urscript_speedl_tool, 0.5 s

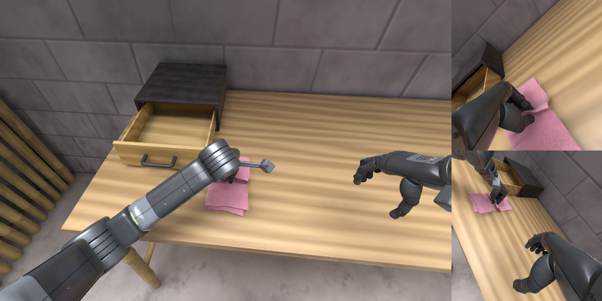R 310 394 244, 0 100 0, -39 0 92, 73, tips 15 3 124, 21 90 125, 4 91 125, -12 91 122, -27 91 109. L 14 535 401, 0 100 2, -13 2 -99, 3, tips 14 -32 125, 21 -49 125, 3 -51 125, -13 -48 122, -28 -49 109. Base. Head 6 43. Camera 556, -1 73 69, 100 1 0

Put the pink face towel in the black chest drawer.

speedl(in_tool([0.000, 0.000, 0.000, 0.00, 0.00, 0.00]), a=5) # right
rq_move(62) # right
set_thumb([0.000, 0.000, 0.000]) # right
set_index([0.000, 0.000, 0.000]) # right
set_middle([0.000, 0.000, 0.000]) # right
set_ring([0.000, 0.000, 0.000]) # right
set_little([0.000, 0.000, 0.000]) # right
speedl(in_tool([0.001, -0.002, -0.025, 0.00, 0.00, 0.01]), a=5) # left
rq_move(255) # left
set_thumb([0.000, -0.004, -0.002]) # left
set_index([0.000, 0.003, -0.004]) # left
set_middle([0.000, 0.005, -0.002]) # left
set_ring([0.000, 0.000, 0.000]) # left
set_little([0.000, 0.000, 0.000]) # left
set_base([0.000, 0.000, 0.000])
set_head([0.00, 0.00])
